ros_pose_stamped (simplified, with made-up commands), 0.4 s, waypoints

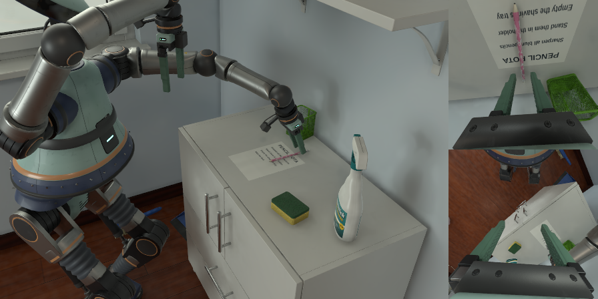R 344 50 342, 0 0 -100, 0 100 0, 80. L 660 309 28, 27 27 -92, -69 72 1, 32. Camera 834 -921 846, -28 78 -56, 94 33 -1
right_pose: {position: {x: 0.3440, y: 0.0497, z: 0.3417}, orientation: {x: 0.000, y: 1.000, z: 0.000, w: 0.001}}
right_gripper: {position: 0.0800}
left_pose: {position: {x: 0.6601, y: 0.3090, z: 0.0282}, orientation: {x: -0.367, y: 0.910, z: 0.077, w: 0.179}}
left_gripper: {position: 0.0316}

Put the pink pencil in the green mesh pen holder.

right_pose: {position: {x: 0.3440, y: 0.0496, z: 0.3418}, orientation: {x: 0.001, y: 1.000, z: 0.000, w: 0.000}}
left_pose: {position: {x: 0.6600, y: 0.3087, z: 0.0118}, orientation: {x: -0.367, y: 0.910, z: 0.076, w: 0.179}}
